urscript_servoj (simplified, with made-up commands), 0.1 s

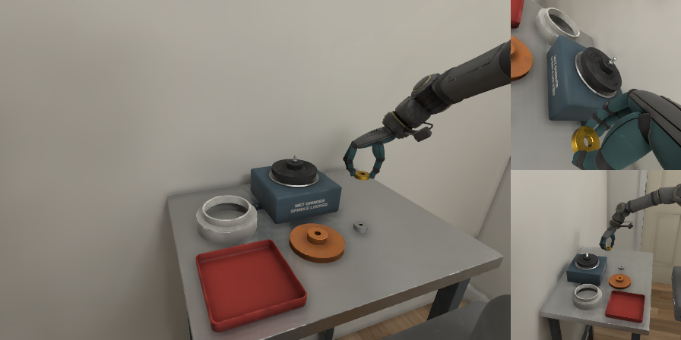R joints 64 48 44 82 7 51 -83, 514 -186 97, 0 0 -100, 70 71 0, 29, tips 12 16 104, 18 57 106, 3 58 106. Torso joints 580. Base. Camera 25 270 374, 85 -33 -41, -35 -94 2
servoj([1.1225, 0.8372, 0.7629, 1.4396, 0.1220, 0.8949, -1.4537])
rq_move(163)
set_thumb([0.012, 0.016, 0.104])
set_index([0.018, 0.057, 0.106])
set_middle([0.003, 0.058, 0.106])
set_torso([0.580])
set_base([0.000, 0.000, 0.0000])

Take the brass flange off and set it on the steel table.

servoj([1.1299, 0.9694, 0.7440, 1.4543, 0.0706, 0.7884, -1.5124])
rq_move(209)
set_thumb([0.014, 0.030, 0.101])
set_index([0.018, 0.047, 0.103])
set_middle([0.004, 0.053, 0.104])
set_torso([0.579])
set_base([0.000, 0.000, 0.0002])
